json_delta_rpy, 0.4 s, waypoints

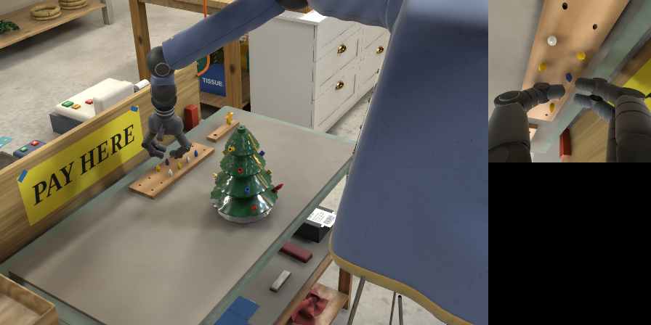R 957 -330 58, 17 -13 -98, 92 38 11, 14, tips 0 -19 159, 15 18 160, -15 18 160. Base. Camera -152 899 1070, 46 -70 -54, -85 -53 -3

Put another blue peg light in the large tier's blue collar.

{"arm": {"position": {"x": 1.0, "y": 0.4, "z": -26.4}, "rotation": {"roll": -0.1, "pitch": -0.7, "yaw": 0.0}, "thumb": {"thumb_x": 0.0, "thumb_y": -0.1, "thumb_z": -0.7}, "index": {"index_x": 0.0, "index_y": 0.0, "index_z": -0.6}, "middle": {"middle_x": 0.0, "middle_y": 0.1, "middle_z": -0.1}}}
